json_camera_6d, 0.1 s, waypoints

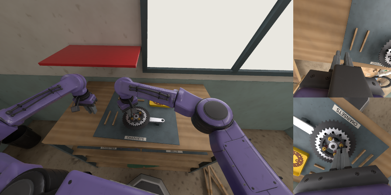R -98 95 581, 0 70 72, -78 45 -44, 4. L -320 81 582, 0 70 72, 100 6 -6, 16. Base. Head 13 46. Camera 597, 0 -70 -72
{"right": {"position": [-0.098, 0.095, 0.581], "rotation": [0.626, 0.561, -0.541, -0.780, 0.446, -0.439], "gripper": 0.004}, "left": {"position": [-0.320, 0.081, 0.582], "rotation": [0.087, -0.714, 0.695, 0.996, 0.064, -0.059], "gripper": 0.016}, "base": [0.000, 0.000, 0.000], "head": [0.220, 0.800]}

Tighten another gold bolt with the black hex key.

{"right": {"position": [-0.098, 0.095, 0.579], "rotation": [0.619, 0.563, -0.548, -0.786, 0.446, -0.429], "gripper": 0.000}, "left": {"position": [-0.320, 0.080, 0.582], "rotation": [0.093, -0.713, 0.695, 0.996, 0.064, -0.069], "gripper": 0.016}, "base": [-0.001, 0.000, 0.000], "head": [0.205, 0.804]}
